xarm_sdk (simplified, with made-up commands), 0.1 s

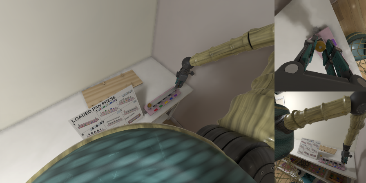R 576 -570 100, 0 0 -100, -85 53 0, 25. Base. Head -20 54. Camera 119 -26 855, 55 -20 -81, -34 -94 0
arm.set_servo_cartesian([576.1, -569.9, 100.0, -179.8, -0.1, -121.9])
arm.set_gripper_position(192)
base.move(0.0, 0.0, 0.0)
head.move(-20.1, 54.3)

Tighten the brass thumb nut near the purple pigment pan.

arm.set_servo_cartesian([576.6, -569.7, 100.4, -179.8, -0.1, -121.9])
arm.set_gripper_position(277)
base.move(0.1, 0.0, 0.0)
head.move(-20.2, 54.3)
